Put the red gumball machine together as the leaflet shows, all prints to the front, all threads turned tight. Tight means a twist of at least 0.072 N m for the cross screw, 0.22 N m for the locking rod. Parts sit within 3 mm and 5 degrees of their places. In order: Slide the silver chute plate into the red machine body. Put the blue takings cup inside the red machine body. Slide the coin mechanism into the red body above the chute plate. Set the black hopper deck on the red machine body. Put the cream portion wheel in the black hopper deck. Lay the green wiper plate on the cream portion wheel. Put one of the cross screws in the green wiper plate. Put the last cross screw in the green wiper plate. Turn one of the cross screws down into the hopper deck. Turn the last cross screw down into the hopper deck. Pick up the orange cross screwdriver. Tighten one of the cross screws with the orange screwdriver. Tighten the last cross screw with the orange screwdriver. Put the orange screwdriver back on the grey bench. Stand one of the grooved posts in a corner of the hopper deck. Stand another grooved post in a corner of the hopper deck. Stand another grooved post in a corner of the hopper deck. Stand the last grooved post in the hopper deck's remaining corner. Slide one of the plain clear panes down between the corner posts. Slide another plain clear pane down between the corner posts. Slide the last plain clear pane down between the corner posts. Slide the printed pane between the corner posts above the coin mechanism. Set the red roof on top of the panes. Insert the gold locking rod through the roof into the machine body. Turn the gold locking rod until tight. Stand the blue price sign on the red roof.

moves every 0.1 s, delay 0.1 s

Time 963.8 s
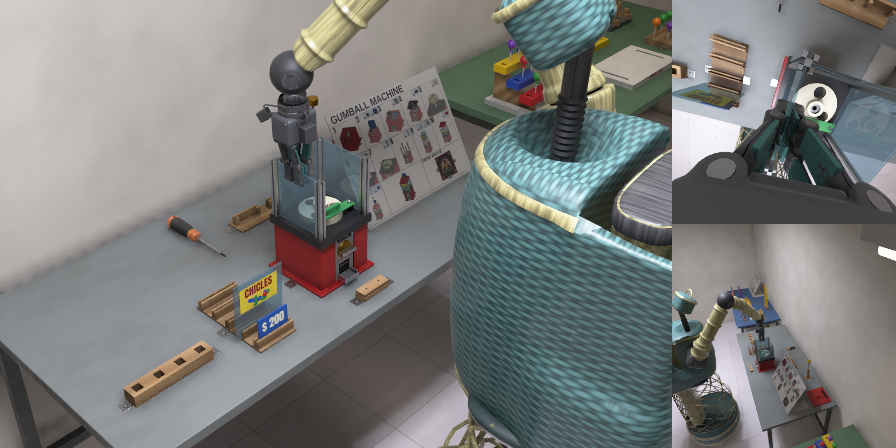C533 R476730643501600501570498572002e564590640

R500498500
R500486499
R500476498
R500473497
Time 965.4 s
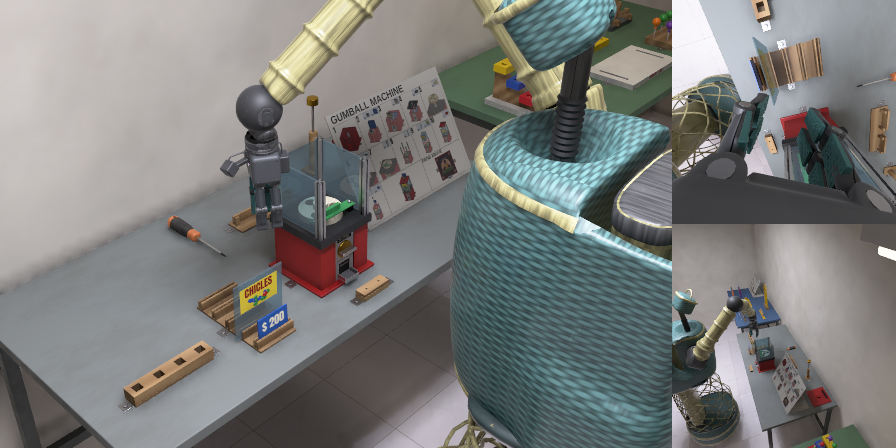C533 R461736611501600501468499595050e548604646

R489535476499470501500e470529505
R493527484500480501500e478522502
R497519492500490500500e487513500
R499508497
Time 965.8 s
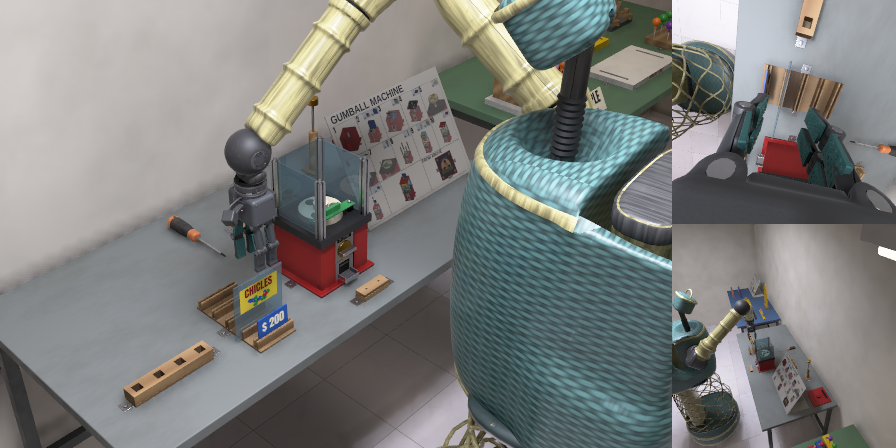C533 R456752600500600501431500572050e534616648

R500502499
R500500500500500501500
hold
hold
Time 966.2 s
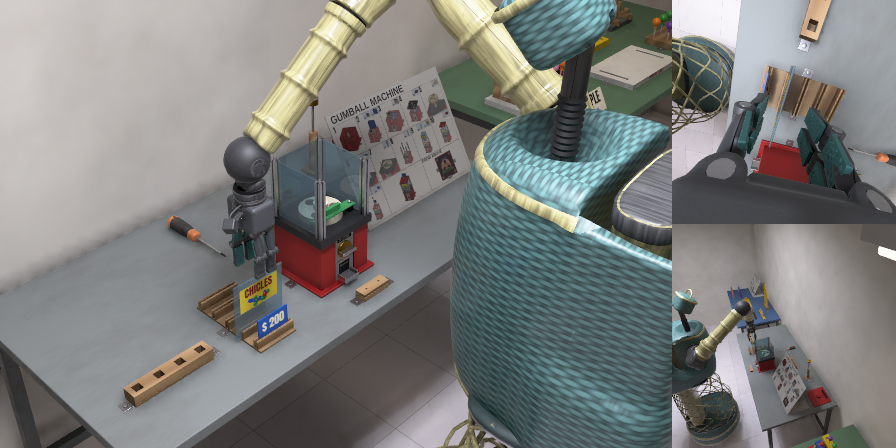C533 R456754599500600500429500570050e533618648

hold
hold
R501500501
hold
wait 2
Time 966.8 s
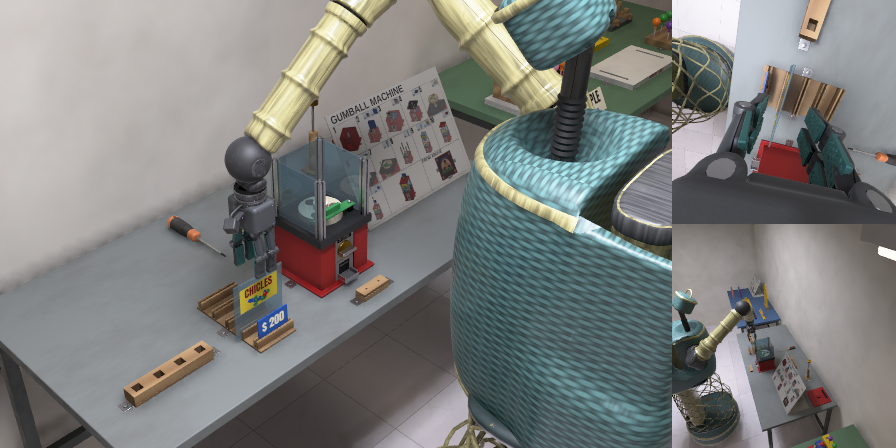C533 R456754600500600501429499570050e533617648

R501507499500500500474
R501514499
R501519499
R500519499
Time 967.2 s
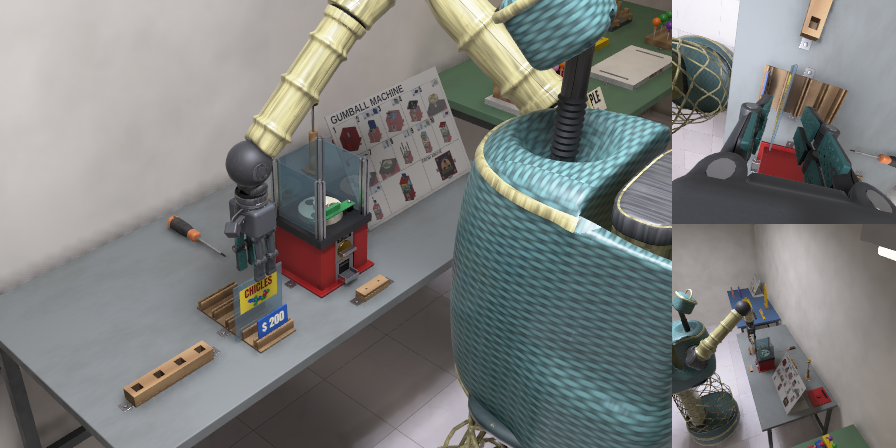C533 R456757600500600501429500570029e531619647

R500515500
R500511500
hold
hold
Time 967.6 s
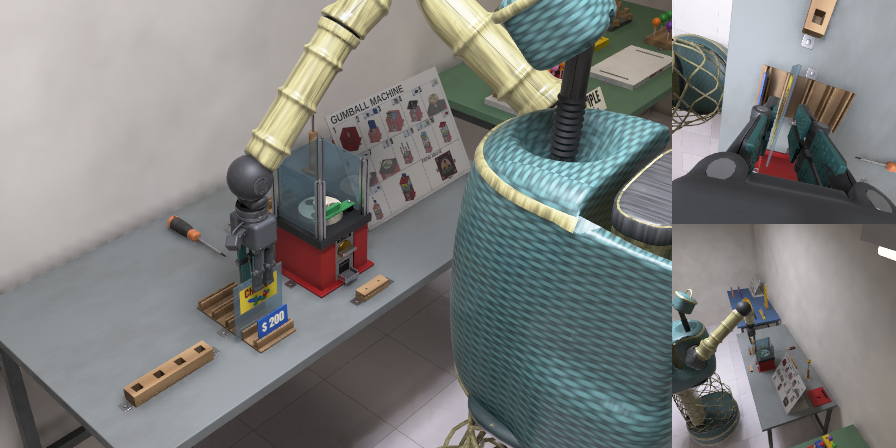C533 R456764599500600500429500570024e528622646

hold
R500500500500500500476
hold
hold
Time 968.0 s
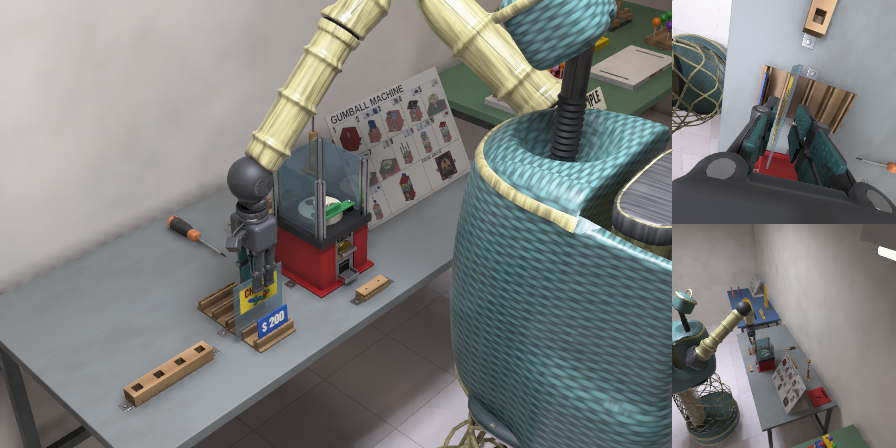C533 R456765599500600500429499570024e528622646

hold
hold
hold
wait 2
R500489500e506497506
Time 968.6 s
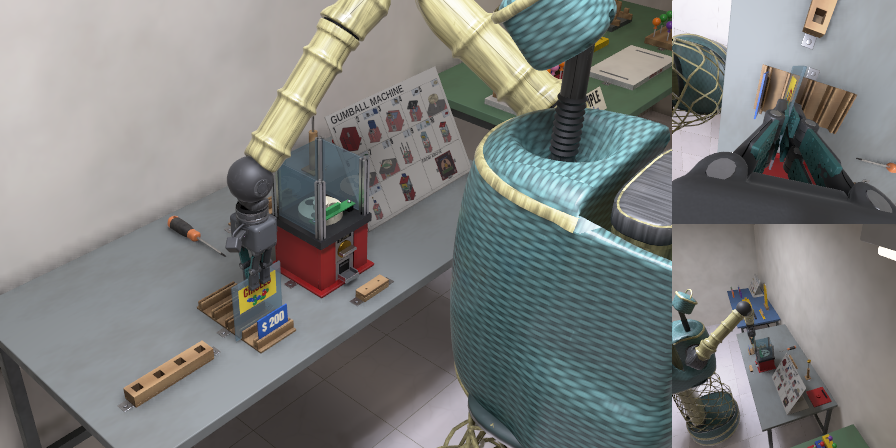C533 R456765599500600500429499570003e528622646

R500476500
R501462500
R502453500
R504448504e529480511
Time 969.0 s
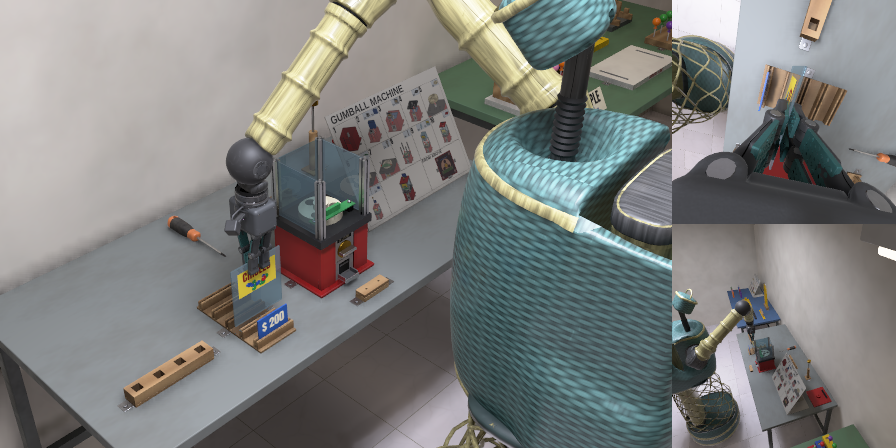C533 R456752600499600501429499570003e533617648

R507448507
R510449511
R512449513
R513449513e536484514
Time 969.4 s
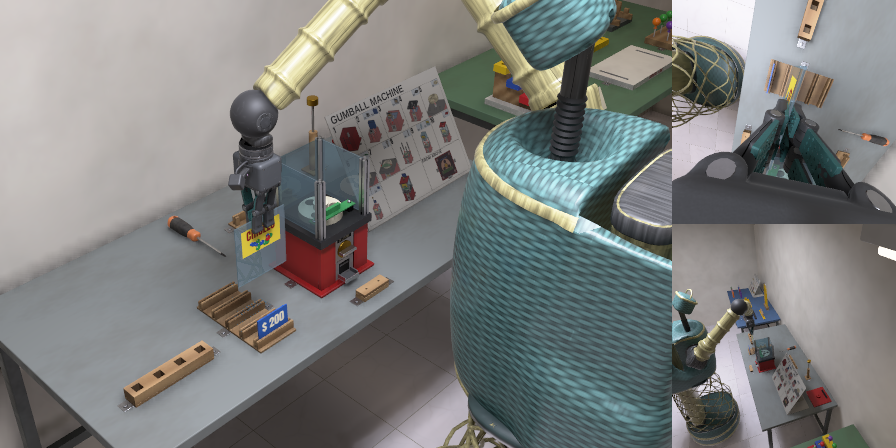C533 R460729603499600500429499570003e547608652

R513450514e535486514
R514451515
R514450515
R517452517
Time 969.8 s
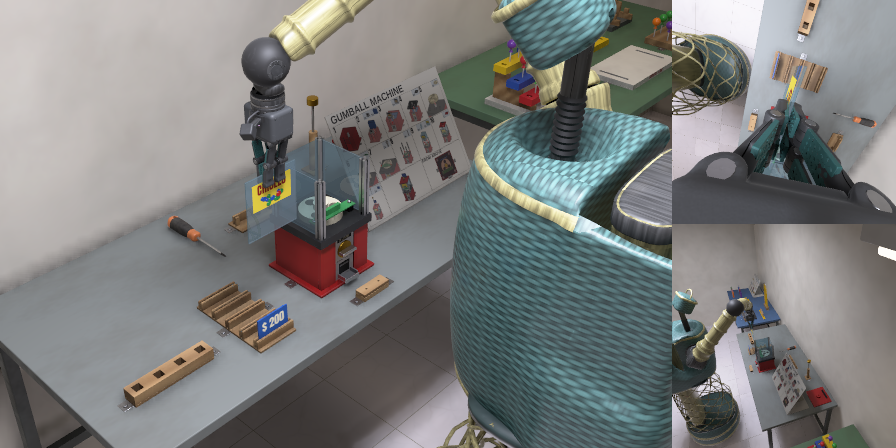C533 R466707609499600500429499570003e563600657

R519456520500499499500e537492512
R525466526e540497518
R532477533e544500521
R536488537e545502523
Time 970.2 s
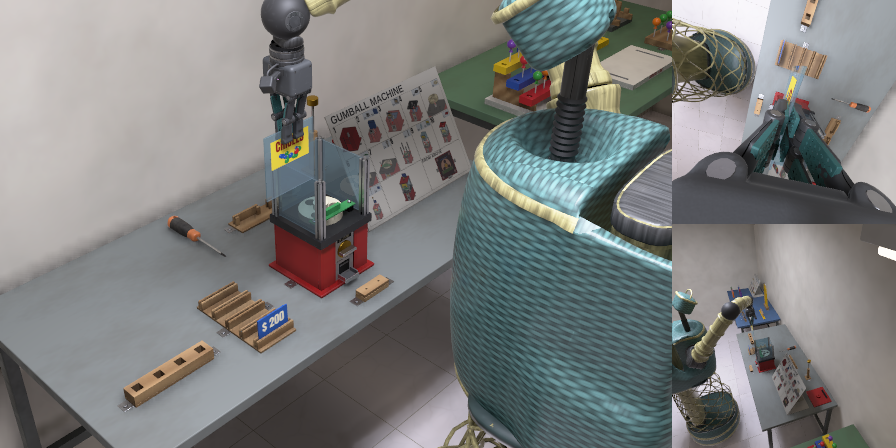C533 R476690620499600500428499569003e580596662

R537495538e545505523
R537499538e544508522
R535500536
R528503529
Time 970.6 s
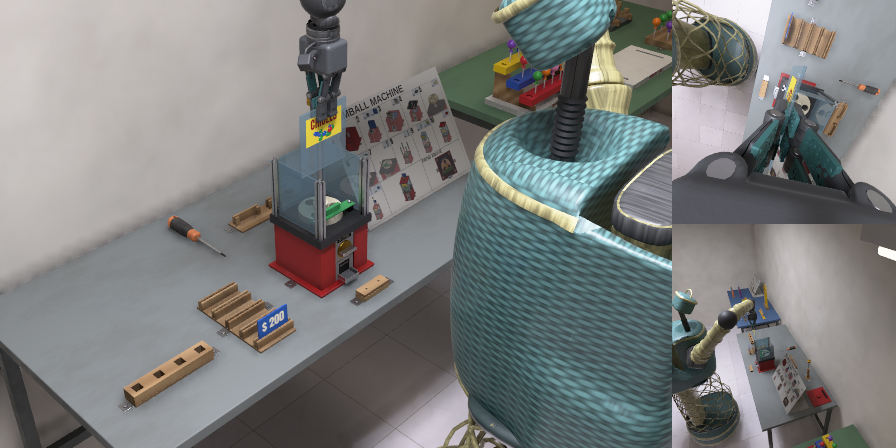C533 R493688636499600500428499569003e601598672

R519508519
R509513511
R503514504
R501509501
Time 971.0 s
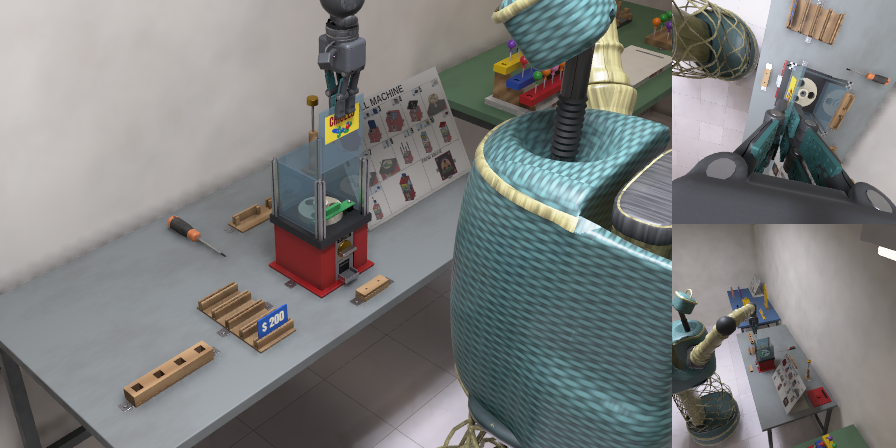C533 R500692644500600500428500569003e611601677

hold
hold
hold
R499500499
hold
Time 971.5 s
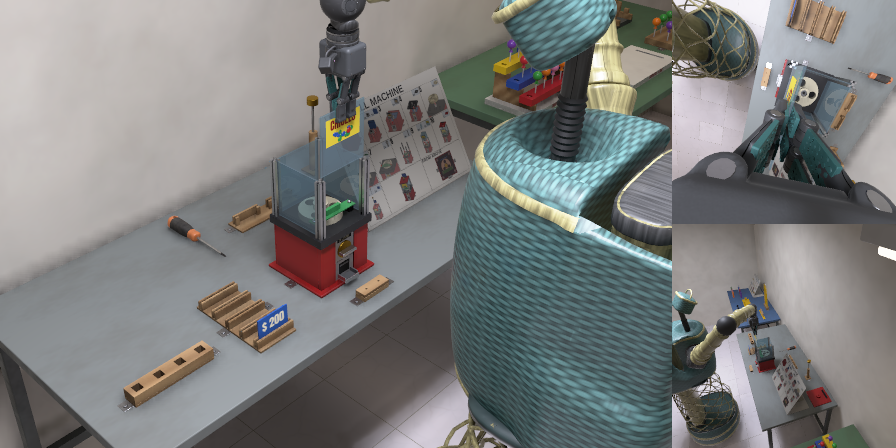C533 R500693644500600500428500569003e611602678

hold
hold
hold
R501499501498501502500
R502499502497501503500
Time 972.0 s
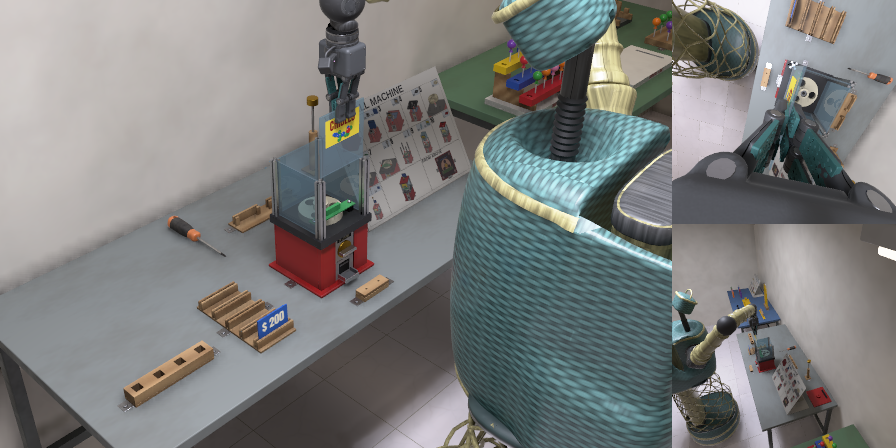C533 R500693644500600500428500569003e610602678

R503500502497500502500
R501501500499500501500e503505506
R499503499
R500505499
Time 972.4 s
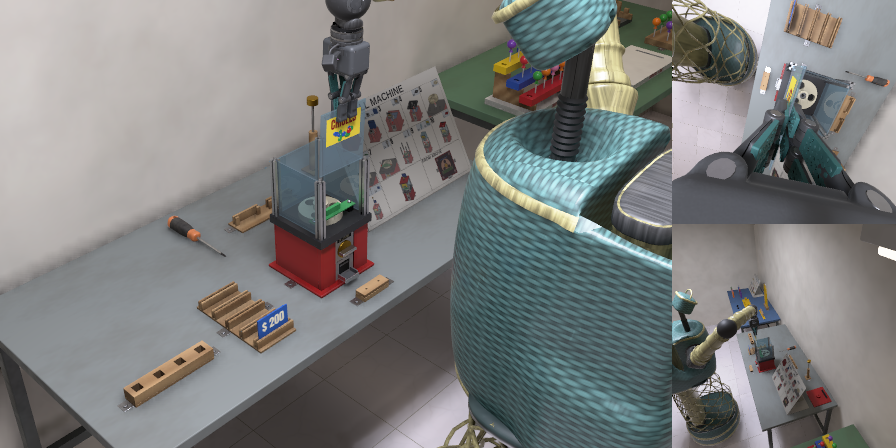C533 R501693644497600497429500570003e614604680

R502503501
R503501503
hold
R500501499
